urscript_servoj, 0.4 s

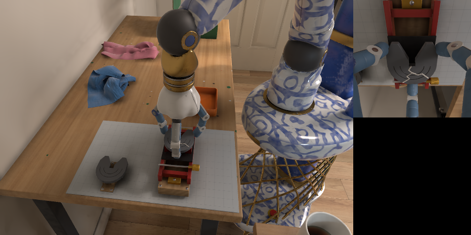R joints -20 21 -17 102 6 59 -113, 498 49 78, -1 -1 -100, -41 91 0, 72, tips 0 -43 146, 37 22 146, -40 24 146. Torso joints 405. Base. Camera 703 414 504, -36 -66 -66, -88 48 0
servoj([-0.3524, 0.3588, -0.2924, 1.7746, 0.1103, 1.0356, -1.9683])
rq_move(125)
set_thumb([0.000, -0.043, 0.146])
set_index([0.037, 0.022, 0.146])
set_middle([-0.040, 0.024, 0.146])
set_torso([0.405])
set_base([0.000, 0.000, 0.0000])

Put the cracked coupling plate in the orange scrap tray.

servoj([-0.3597, 0.2184, -0.3050, 1.8313, 0.0562, 1.0423, -1.9526])
rq_move(152)
set_thumb([0.000, -0.026, 0.142])
set_index([0.018, 0.011, 0.141])
set_middle([-0.020, 0.011, 0.141])
set_base([0.000, 0.000, -0.0001])
